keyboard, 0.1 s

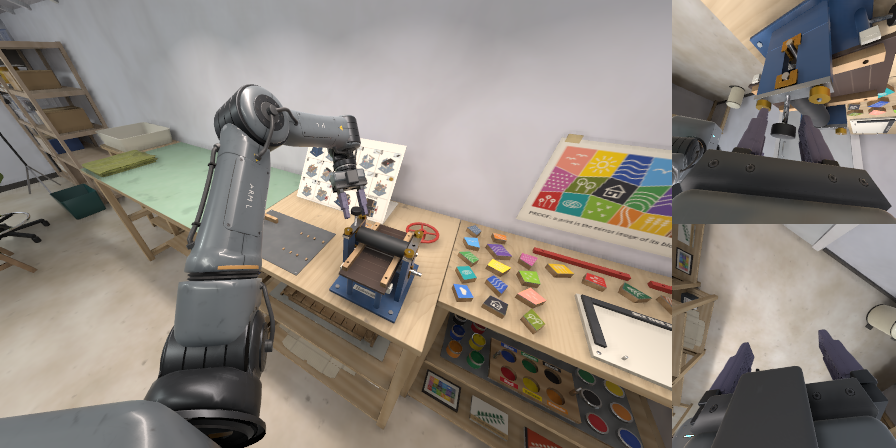R 298 342 -384, 0 100 0, 12 0 -99, 94. L 57 373 559, 22 74 -64, 95 0 32, 44. Base. Head 83 36. Camera 601, 0 59 80, 100 0 0

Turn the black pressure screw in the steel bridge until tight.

L> s1 i4 j1
